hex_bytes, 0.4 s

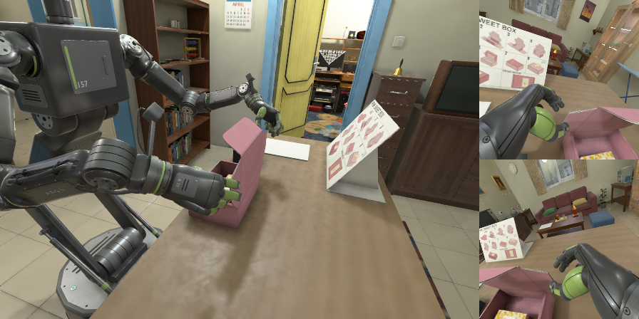R -19 280 421, 39 57 73, 88 -1 -47, 26, tips 15 26 124, 24 67 125, 6 67 125, -10 40 66, -21 39 59. L 111 282 785, -16 57 -81, -98 0 20, 31, tips 15 -24 124, 23 -70 125, 6 -70 125, -10 -40 66, -22 -39 60. Base. Camera 1240, 2 45 89, 100 -5 0

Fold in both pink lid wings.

8977D0991800800800BAE80080080080080080080080080080080080080080080089183F999800800800AD5800800800800800800800800800800800800800800800800800800
